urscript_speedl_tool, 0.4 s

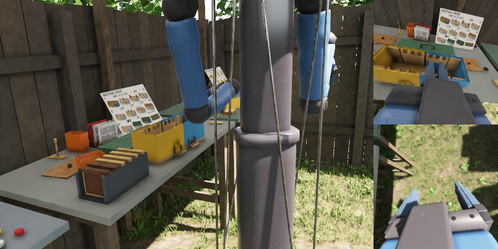R 613 201 1419, 14 85 51, 97 0 -26, 94. L 10 263 1463, -81 33 48, 51 0 86, 13. Base. Camera 505, -1 25 97, 100 6 0

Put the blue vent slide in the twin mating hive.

speedl(in_tool([0.000, 0.000, 0.000, 0.00, 0.00, 0.00]), a=5) # right
rq_move(0) # right
speedl(in_tool([-0.223, 0.040, 0.040, 0.00, 0.00, 0.00]), a=5) # left
rq_move(255) # left
set_base([0.000, 0.000, 0.000])
